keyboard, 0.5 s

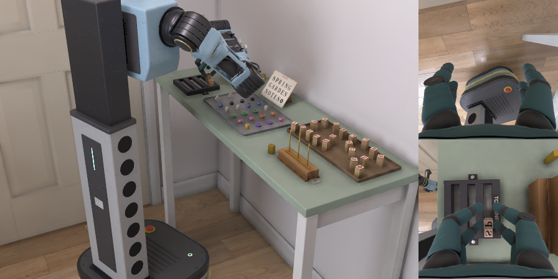R -19 739 1969, -21 88 43, 90 1 43, 14, tips 19 -15 131, 19 15 131, -19 15 131, -19 -15 131. L -452 1162 1970, 0 100 0, 96 0 30, 112, tips 19 66 131, 19 -66 131, -19 -66 131, -19 66 131. Base. Camera 1626, -1 47 88, 100 1 0

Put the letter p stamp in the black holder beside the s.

R> d1 f11 s3
